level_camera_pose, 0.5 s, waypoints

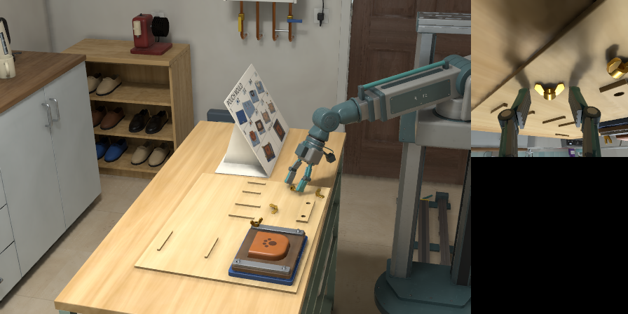R 172 965 1798, -43 87 -25, 51 0 -86, 51. Base. Camera 996, -1 43 90, 100 2 0
R543741700457587475551500414051 B500500500

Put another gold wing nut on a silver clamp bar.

R543742699456587476547500412050
